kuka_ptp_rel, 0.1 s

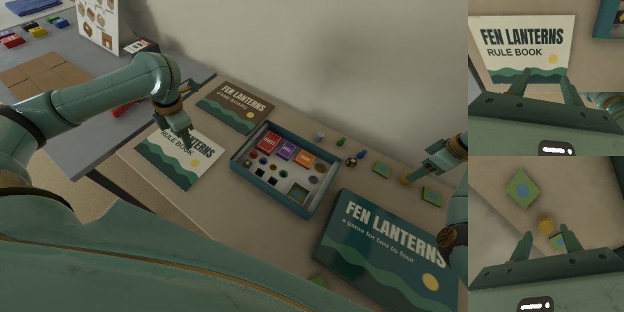R joints 52 16 6 56 141 129 -110, 573 -407 61, 0 0 -100, -76 65 0, 56. L joints 44 59 -44 124 113 -126 66, 383 293 130, 0 0 -100, -50 -87 0, 60. Torso joints 342. Base. Camera 129 25 564, 49 20 -85, 37 -93 0

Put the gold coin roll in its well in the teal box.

R: PTP_REL {A1 -0.03, A2 -0.47, A3 0.96, A4 -1.41, A5 0.36, A6 -2.16, A7 0.73}
